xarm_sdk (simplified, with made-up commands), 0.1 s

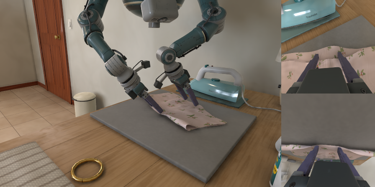R 267 2 33, -25 62 -74, -93 -38 0, 60. L 213 153 42, -21 53 -82, 93 36 0, 60. Camera 922 -82 318, -94 4 -33, 3 100 2
right.set_servo_cartesian([266.7, 2.0, 33.4, -179.9, 42.3, -67.7])
right.set_gripper_position(639)
left.set_servo_cartesian([212.8, 153.0, 41.8, -179.8, -34.9, 111.1])
left.set_gripper_position(642)

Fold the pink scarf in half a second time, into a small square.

right.set_servo_cartesian([264.4, 7.7, 30.8, -179.5, 43.8, -68.4])
left.set_servo_cartesian([212.9, 152.5, 31.7, -180.1, -35.4, 111.2])
